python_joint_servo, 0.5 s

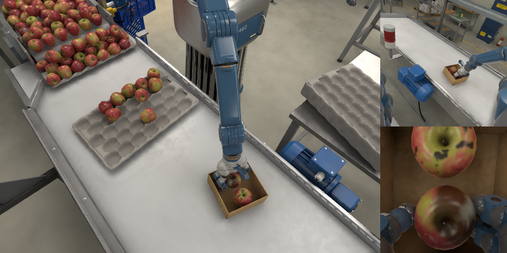R joints 31 90 -18 38 10 26 70, 571 -470 56, 28 -9 -96, -30 -96 0, 53, tips 0 -38 116, 16 38 117, -15 36 117. L joints 10 22 -7 140 -76 -55 118, 431 85 491, 57 -78 -26, -71 -63 33, 115, tips 0 72 116, 15 -71 117, -15 -71 117. Torso joints 467. Camera 742 -805 903, -43 36 -83, 65 76 -1
right.servo_j([0.538, 1.562, -0.322, 0.671, 0.176, 0.447, 1.215])
right.gripper.move(0.053)
right.move_thumb(0.000, -0.038, 0.116)
right.move_index(0.016, 0.038, 0.117)
right.move_middle(-0.015, 0.036, 0.117)
left.servo_j([0.171, 0.380, -0.119, 2.443, -1.322, -0.963, 2.055])
left.gripper.move(0.115)
left.move_thumb(0.000, 0.072, 0.116)
left.move_index(0.015, -0.071, 0.117)
left.move_middle(-0.015, -0.071, 0.117)
torso.move(0.467)

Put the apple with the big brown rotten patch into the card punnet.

right.servo_j([0.543, 1.583, -0.324, 0.640, 0.176, 0.454, 1.218])
right.gripper.move(0.038)
right.move_thumb(0.000, -0.037, 0.116)
right.move_index(0.015, 0.036, 0.117)
right.move_middle(-0.014, 0.034, 0.117)
